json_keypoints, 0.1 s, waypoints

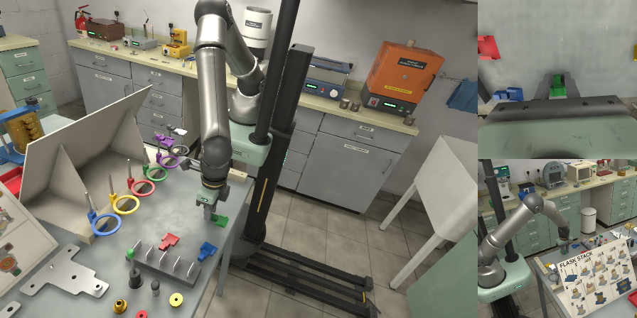R -24 511 21, 0 0 -100, 1 -100 0, 26. Base. Camera -189 986 591, 18 -79 -58, -94 -32 14
{"arm": {"points": [-23.4, 510.5, 141.2, -24.0, 533.8, 21.2, -23.4, 487.5, 21.2]}, "base": [0.0, 0.0, 0.000]}

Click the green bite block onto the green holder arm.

{"arm": {"points": [-23.4, 510.5, 138.1, -24.1, 534.0, 18.1, -23.5, 487.7, 18.0]}, "base": [-0.2, 0.0, 0.000]}
